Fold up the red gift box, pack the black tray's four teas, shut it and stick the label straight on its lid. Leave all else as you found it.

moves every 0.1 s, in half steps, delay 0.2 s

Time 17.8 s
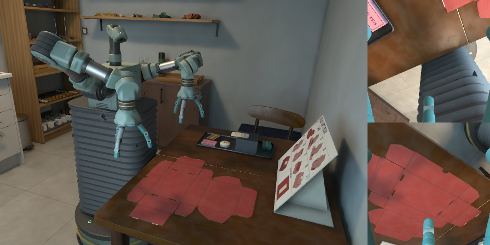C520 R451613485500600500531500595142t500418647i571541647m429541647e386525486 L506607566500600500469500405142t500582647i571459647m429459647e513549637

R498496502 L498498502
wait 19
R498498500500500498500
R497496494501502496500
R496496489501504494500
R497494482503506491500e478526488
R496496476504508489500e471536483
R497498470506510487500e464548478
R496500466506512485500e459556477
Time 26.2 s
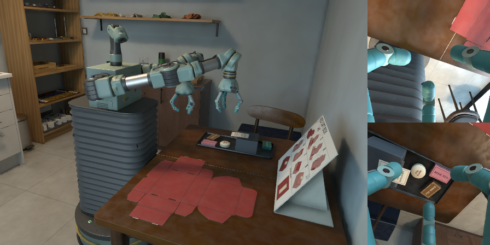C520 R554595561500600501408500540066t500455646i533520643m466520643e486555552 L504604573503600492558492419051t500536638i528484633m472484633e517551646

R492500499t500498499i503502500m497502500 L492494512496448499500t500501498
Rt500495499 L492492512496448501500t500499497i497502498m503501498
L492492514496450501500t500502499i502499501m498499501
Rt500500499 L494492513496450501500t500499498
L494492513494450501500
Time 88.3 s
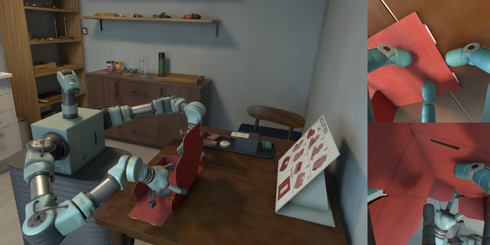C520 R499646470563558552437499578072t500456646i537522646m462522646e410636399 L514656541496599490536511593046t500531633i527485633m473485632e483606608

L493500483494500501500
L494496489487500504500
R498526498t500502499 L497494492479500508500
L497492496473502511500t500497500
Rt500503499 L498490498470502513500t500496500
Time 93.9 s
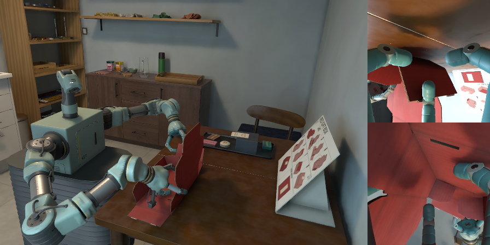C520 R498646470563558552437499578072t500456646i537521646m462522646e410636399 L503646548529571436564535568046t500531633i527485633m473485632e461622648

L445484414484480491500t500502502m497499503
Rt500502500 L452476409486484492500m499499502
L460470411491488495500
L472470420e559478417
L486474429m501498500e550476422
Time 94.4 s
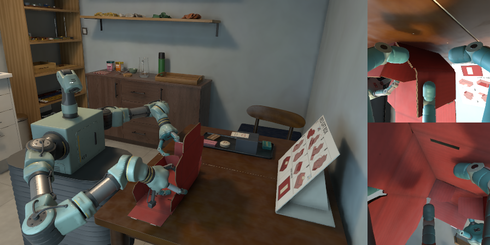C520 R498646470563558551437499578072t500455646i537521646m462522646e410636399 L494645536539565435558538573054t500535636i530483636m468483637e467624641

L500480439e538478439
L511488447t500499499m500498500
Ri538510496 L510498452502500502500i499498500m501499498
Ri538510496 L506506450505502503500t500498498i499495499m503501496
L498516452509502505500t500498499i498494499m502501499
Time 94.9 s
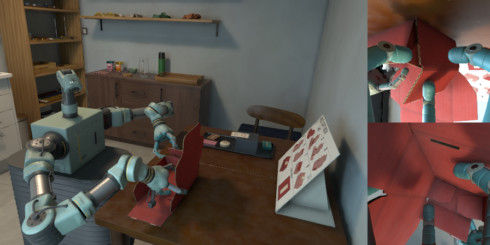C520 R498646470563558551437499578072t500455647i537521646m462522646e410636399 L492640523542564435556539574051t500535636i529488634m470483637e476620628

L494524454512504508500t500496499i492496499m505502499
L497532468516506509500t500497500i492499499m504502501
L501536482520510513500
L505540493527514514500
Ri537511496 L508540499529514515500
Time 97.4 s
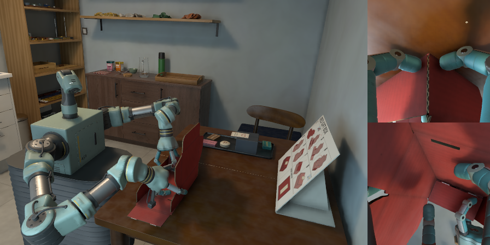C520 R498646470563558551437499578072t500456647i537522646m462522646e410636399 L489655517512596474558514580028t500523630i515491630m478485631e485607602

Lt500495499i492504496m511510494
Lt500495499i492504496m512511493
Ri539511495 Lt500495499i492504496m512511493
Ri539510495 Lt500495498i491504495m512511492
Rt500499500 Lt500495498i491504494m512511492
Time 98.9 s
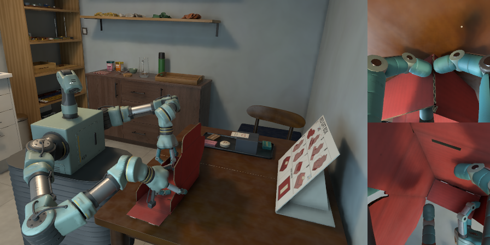C520 R498646470563558551437499578072t500456646i537522646m462522646e410636399 L489653519510597480555511583011t500515630i506498627m486487631e484604600

Lm513514487
Ri541509494 Li490504493
L500490502
L500488502
hold
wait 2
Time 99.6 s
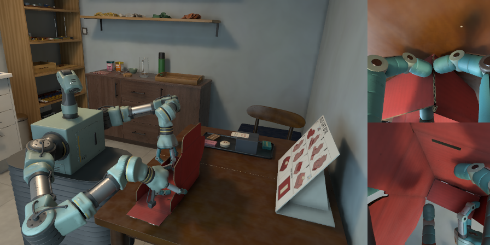C520 R498646470563558551437499578072t500456646i537522646m462522646e410636399 L489653519510597480555511583010t500515630i506499627m486488632e484604600

Ri541509494 L500488502
L500486502
Ri542508494
L500488502t500490492i491504493m513515486
hold
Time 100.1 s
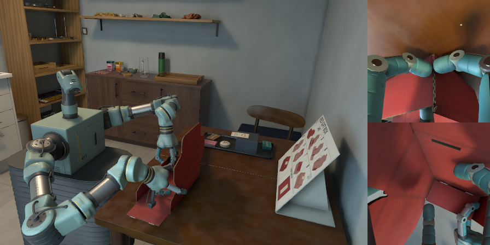C520 R498646470563558551437499578071t500456646i537522646m462522646e410636399 L489652519510597480555511583010t500515630i506499627m486488632e484603600

hold
L502488502
L502484502
Li492504494
hold
Rt500500501
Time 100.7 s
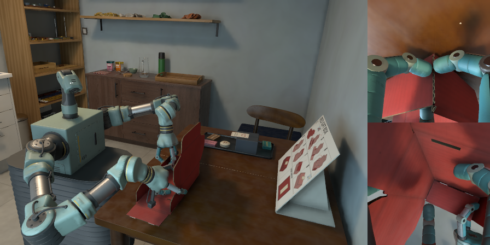C520 R498646470563558552438499578071t500456646i537522646m462522646e410636399 L489651519510598480555511583010t500515630i506498628m487488632e484603600

hold
Ri543508494 Lm512516485
Ri543507494
L500490502
L500494502
Rt500501499 L500500502
L500504502
Ri543507494 L500506502t500489491i492504495m512516485
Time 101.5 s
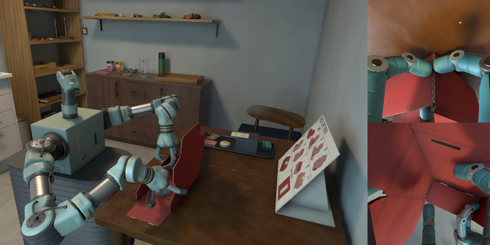C520 R498646470563557552438498578072t500455647i537522646m462522646e410636399 L489651519510598480555511583010t500515630i506499628m487488632e484602600

Ri543507494 L500508502
L500506502
L500506502
L500506502i493504496
hold
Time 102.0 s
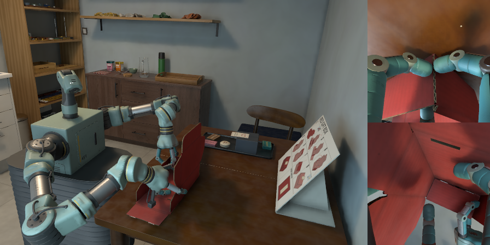C520 R498646470563558552437499578072t500456646i538521646m462522646e410636399 L489653519510597480555511583010t500515630i506499628m487489632e484604600

hold
Rt500501500i542508494
hold
Li492502496m511516486
hold
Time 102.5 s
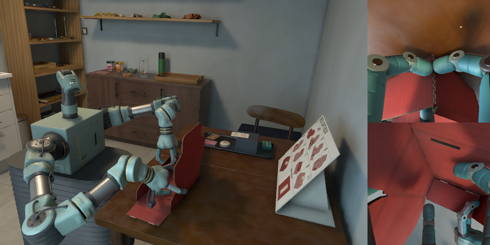C520 R498646470563558552437499578072t500455646i538521646m462522646e410636399 L489653519511597479555512583010t500515629i506500628m487489631e484604600

Lt500491493i494501497m510516488
L500502500500504502500t500493494i496500499m507515490
Ri542509494 L502500500500510502500i497499500m506514491
L504500499500514502500t500494495i498498501m505513492
L506498499500518500500i499498501m504513492
Rt500500501 L506496499500518500500m504513493
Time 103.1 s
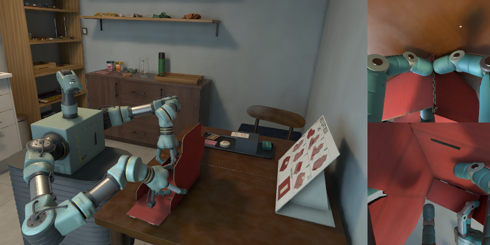C520 R498646470563558552437499578072t500456646i538521646m462522646e410636399 L489653519510597479557512581010t500515629i506500628m486489631e484604600

L508494499500518500500i499500500
L506494497500514498500i494502494m506512493
L504494497
L502494498i495501495
hold
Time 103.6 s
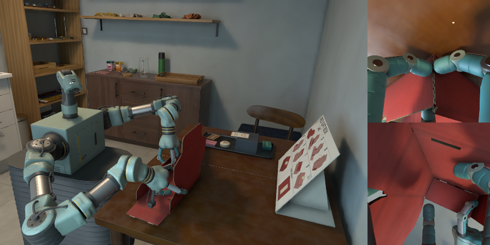C520 R498646470563558551437499578072t500455647i537521646m462522646e410636399 L490653519507597479565512575010t500516629i505498629m485490631e484604601

Rt500501499
Lt500492495m508511492
Ri541509494
Li496502497
Lt500494496i497502498m507507494
Ri541510495 Lt500498498i499501499m502503498
Lt500501500i501500500m499500500
Lt500502500i502499500m498499500
Rt500499500 Lt500502500i502498500m498499500
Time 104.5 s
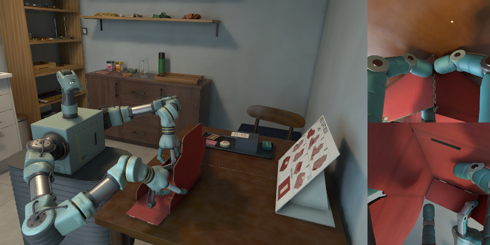C520 R498646470563558551438499578071t500456646i537521646m462522646e410636399 L490653519507597479566511574011t500516629i505499628m485490631e484604601

Lt500502500
Lt500499500
Rt500501500 Lt500499500
Lm499502499
L504504499500504502500
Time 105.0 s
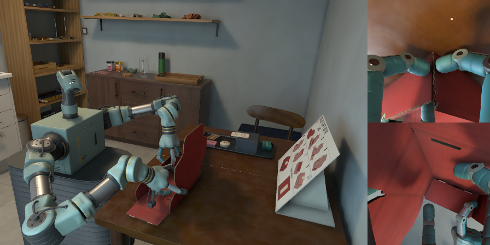C520 R498646470563558552437499578072t500455646i537521646m462522646e410636399 L490652519508597478567511574016t500518629i507497628m483488632e484604601

L510506498500508502500t500500502i502498503m501503499
L510506500t500497501i497501500m506506497
L509504505500506500500t500493498i492504496m511508494
Rt500502501 Lt500491496i487506491m513509492
Lt500490494i485508488m514509490
Lt500490494i485510487m514510489
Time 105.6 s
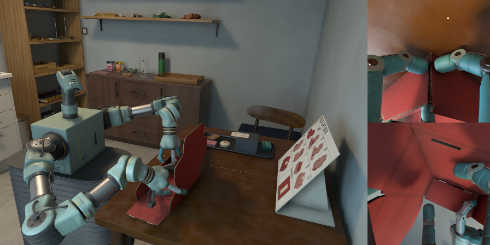C520 R498646470563558552437499578072t500455646i537521646m462522646e410636399 L491653518506597478569512571015t500517631i510495630m484489631e484605601

Rt500502500
Lt500491494m510509491
Rt500502499 Lt500492495i487510489m509509492
Rt500502499 Lt500493495i488510489m508508493
Rt500502499 Lt500493496i489509490m507508494
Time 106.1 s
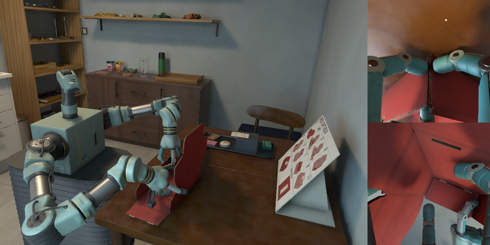C520 R498646470563558552437499578072t500455647i537521646m462522646e410637399 L491653519506597478570512571011t500515630i508494630m488490630e484605601

Lt500494496i490509491
Li491509491m506507494
Lt500493495i489510489m508508493
L504498501t500490493i486512486m511510490
L505498503
L505496505
L505494507m512510490
hold
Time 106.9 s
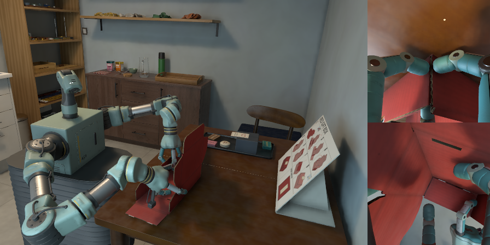C520 R498646470563558552437499578071t500456646i537522646m462522646e410637399 L492653519506597478570512571010t500515630i507496630m487490630e484605601

L503494508t500490493
L503494508m513510489
Rt500500501 Li487508488m513510488
Li488508488
Lm514510487
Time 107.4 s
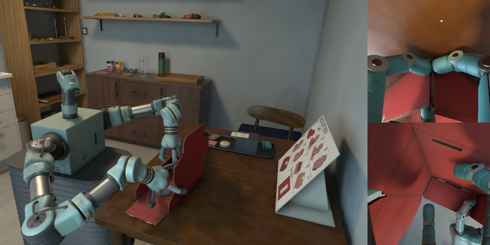C520 R498646470564557552438499578071t500456646i537522646m462522646e410637399 L492653520506597478570512571009t500514630i506498629m486491631e484604602

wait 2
L497494505500492500500
L495494505500486500500i488507489
Rt500500499 L490494504500478500500
L489494504500476498500
Ri542508494 L486494502500474498500m514511486
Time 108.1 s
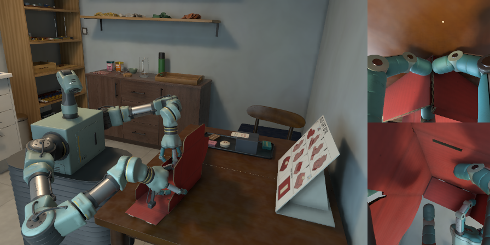C520 R498646470564557552438499578071t500456647i537522646m462522646e410637399 L492653520507597479567512573008t500514630i506499629m486491631e484604602

L486494500500474500500
L486494500498474500500i489505490
L486496500498476500500
L488496500498480500500i489504491
Ri541507495 L492496501500486500500
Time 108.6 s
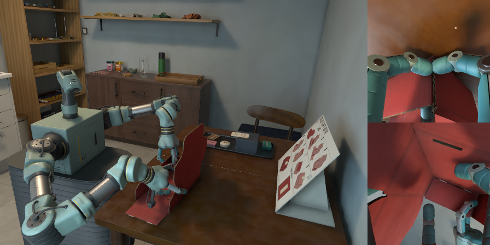C520 R498646470563558552437499578072t500456646i538523646m462522646e410636399 L490653520510597480554511584008t500513629i506500628m487490631e484604601

Rt500500501 L494496501500490500500m513512486
Li489503492
Ri540506495
hold
hold
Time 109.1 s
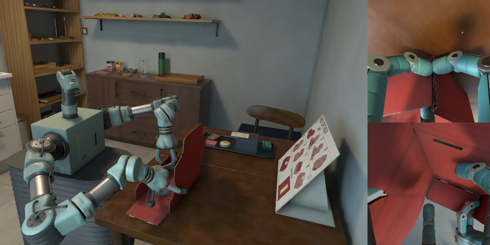C520 R498646470563558552437499578073t500456647i538523646m462522646e410636399 L489653520512597481547511588007t500513629i506500628m487490631e484604600

R498510490496504499500i540505495 Li489502492m513513485
R495496483496508501500t500502498i520501500m501499500
R493484469499510506500t500506499i498495500m507496499
R491478457503508516500t500511498i484490497m514492497
R492476451509506527500t500517496i473486492m522488493
R493478448514502536500t500515496i475488492m519489493 Li489501493m512514485
R495484448519500541500t500508497i488494495m509494496
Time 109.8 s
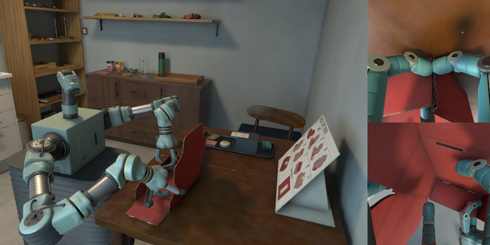C520 R497644467563560549441496580064t500461646i538519646m467519645e408634397 L489653520512597481546511588007t500513629i506500628m488490631e484604600

R494488444520498543500t500486501i517510503m483510503
R488490439511494541500
R482490440504490536500
R483492458
hold
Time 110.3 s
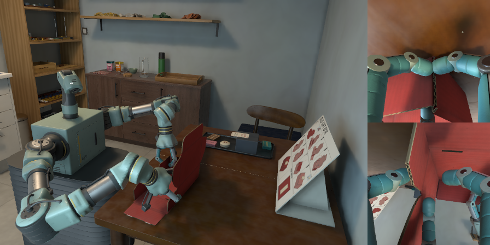C520 R496642456546569556445472579053t500463644i529516643m472517643e409628397 L489653520512597481546511588007t500513629i506500628m488490631e484604600

Li489500494m512515485
hold
hold
R488494492494494503500
R476490480489488506500 Li489499494m512516484
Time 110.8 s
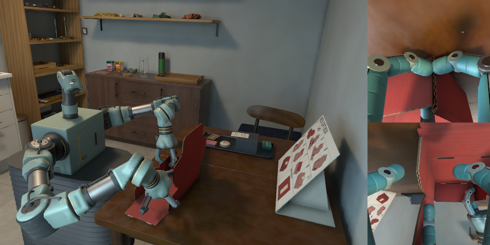C520 R493641451537573558445467577068t500458644i536521644m464521644e409625397 L489653520512597481546511588007t500513629i505500628m487490631e484604601

R469488471485484509500 L498498500500500500500
R463484472484482511500
R449462497480484514500
R438438529474486515500
R439418569468492516500
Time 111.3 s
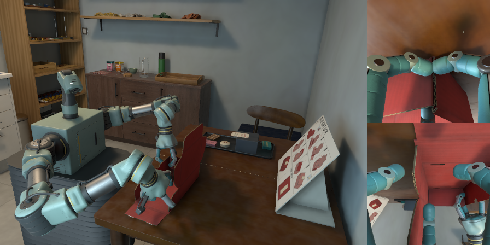C520 R489640446528578555440470574068t500458644i537521644m464521644e409622397 L489653519512597481546511588007t500513629i505500628m487491631e484604600

R454414597466496516500 Li489498494m512516483
R478426619468498514500
R498442630470500513500
R518460639473500511500 Lt500492495i488497495m512517483
R527472635479500510500
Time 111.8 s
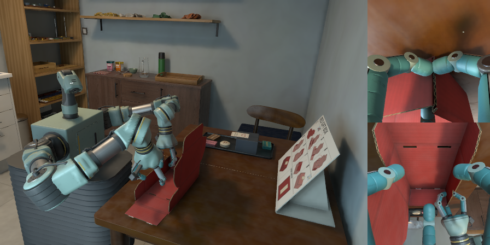C520 R480627460518590539439479577068t500458644i537521644m464521644e414605402 L489653520512597481546511588007t500513629i505500628m487491631e484604600

R523482600485500507500
R514490558
hold
hold
R498498500
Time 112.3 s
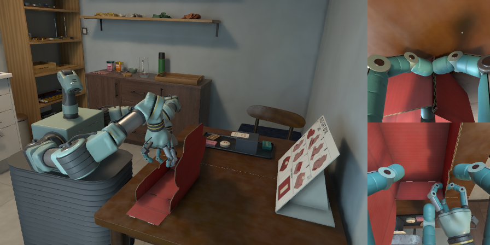C520 R484622480512595528440485579068t500458644i537521644m464521644e429592418 L489653520512597481546511588007t500513629i505500628m487491631e484604600

Lt500495497i493493499m508515487
Lt500496497i494492500m507514488
hold
L498496502i495497498
R498496500 Li496500498m508511489
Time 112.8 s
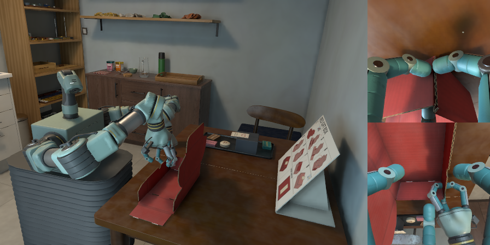C520 R484622481512595528440485579068t500458644i537521644m464521644e430592419 L489653520512597481546511588008t500515630i504496630m486492631e484604600

Li497502498
L496496503
hold
Li498503497m509510489
hold
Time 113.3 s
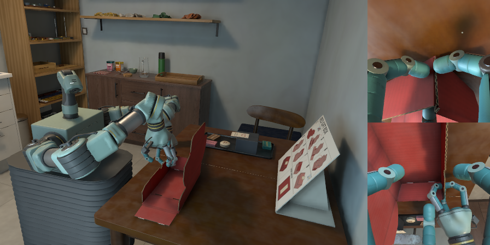C520 R484622481512595528440485579068t500458644i537521644m464521644e430592419 L489653520512597481546511588009t500515629i503494630m485493630e484604600

R498498500 Li498504497
Rt500504502i499500501m500499502
Rt500521504i493498505m505496505
Rt500541503i485495510m512492510 Lt500494498i498502499
Rt500558493i480493510m518489510
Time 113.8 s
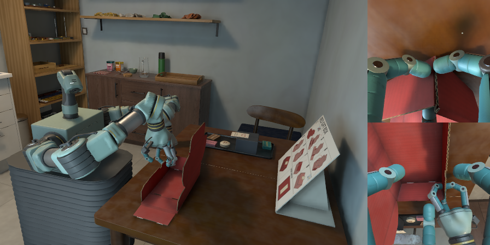C520 R484622481512595528440485579067t500460645i536521645m464521645e430592419 L488652520512597481546511588008t500515629i504496629m486493630e484604600

Rt500557482i480492506m516490506
Rm512493502 Lt500494497i499503499m509509489
Rt500520486i492496500m506496500
Rt500507494i496498500m504497500
Rt500502498m503498500
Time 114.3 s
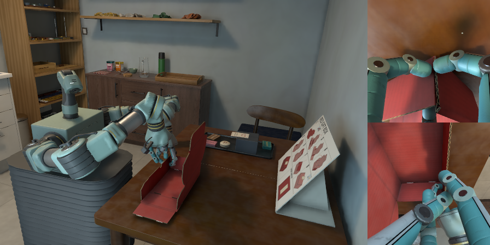C520 R484622480512595528440485579032t500530633i515514656m481510656e430592419 L488652520512597481546511588008t500515630i504498630m486493630e484604600

R503498508500508502500
R516500520497520505500
R528504532495534509500i500500499
R535506539494542511500i501501500
R538506542492544512500i500500499
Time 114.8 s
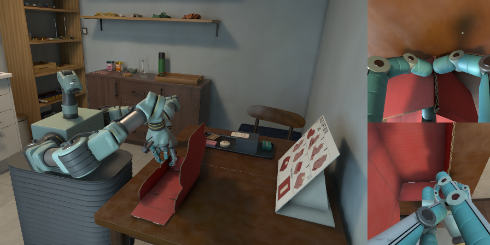C520 R485622481512595528443484581030t500534630i513512656m484508656e430591419 L488652520512597481546511588008t500515629i505499630m486493630e484604600

R538506542492546512500
R538506542492546512500
R538506542494546511500
R538506542494546511500i501500501
R538506542494546511500
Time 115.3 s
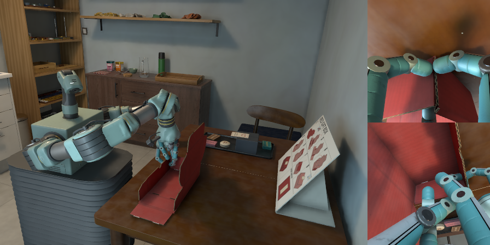C520 R492624489511597519470485594030t500534630i512512655m484508656e436585431 L488652520512597481546511588008t500515630i505499630m486493630e484604600

R538506542492546512500
R538506542492546512500i499500500
R540506544492546512500
R540508546494546511500
R539514550494538511500e537516597 Li499502499m509509490
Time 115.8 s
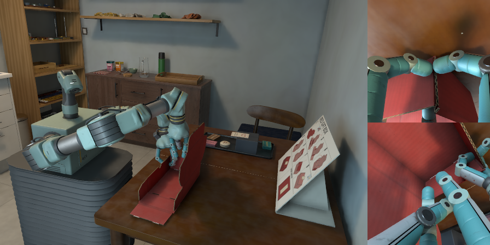C520 R501626497507599511505489599030t500534630i513512656m484508656e442581445 L488652520512597481546511588008t500515630i505499630m486493630e484603600

R536522557497528507500e542534588
R527526552497516505500e535540571
R516518536
hold
hold
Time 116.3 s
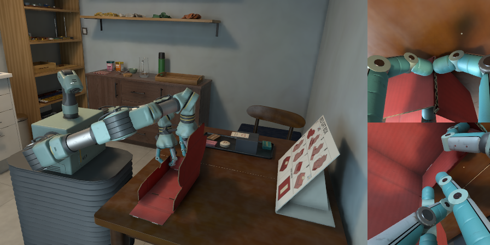C520 R508630507503600506527493596030t500534630i513512656m484508656e449583463 L489652520512597481546511588008t500515629i505500630m486492630e484603600

hold
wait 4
R497498496
hold
hold
hold
